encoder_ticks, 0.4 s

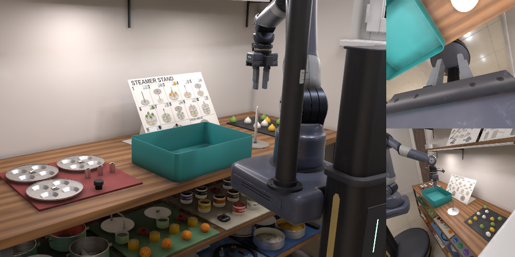R joints 21 21 89 0 71 -21, 440 -144 278, -1 1 -100, 0 -100 -1, 30. Torso joints 533. Base. Camera -864 891 543, 84 -48 -26, -49 -87 3
2286,2282,3056,2051,2858,1810,30,533,0,0,2048

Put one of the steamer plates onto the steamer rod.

2154,2272,3104,2060,2783,1928,30,533,0,0,2048
